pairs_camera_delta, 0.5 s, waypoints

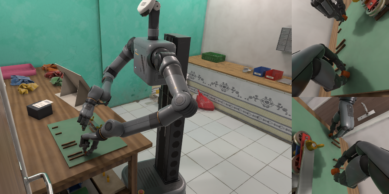R -361 173 1225, -41 89 19, 6 23 -97, 2, tips 16 33 123, 25 58 125, 6 45 64, -13 42 57. L -305 279 1083, -39 91 14, 81 41 -42, 2, tips 16 -33 123, 25 -59 124, 6 -45 64, -13 -42 57. Base. Camera 1511, 3 -92 -40

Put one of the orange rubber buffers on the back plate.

R: position x=+69 y=-44 z=+72 rotation rx=-0.6 ry=+23.6 rz=+10.6 grip=-2 thumb thumb_x=+2 thumb_y=+9 thumb_z=-3 index index_x=-1 index_y=-9 index_z=-3 middle middle_x=+0 middle_y=+0 middle_z=+0 ring ring_x=+0 ring_y=-1 ring_z=+0 | L: position x=+0 y=+0 z=+0 grip=-1 thumb thumb_x=+3 thumb_y=-9 thumb_z=-3 index index_x=-1 index_y=+8 index_z=-3 middle middle_x=+0 middle_y=+0 middle_z=+0 ring ring_x=+0 ring_y=+1 ring_z=+0 | base forward=+0 left=+0 turn_left=+0.0
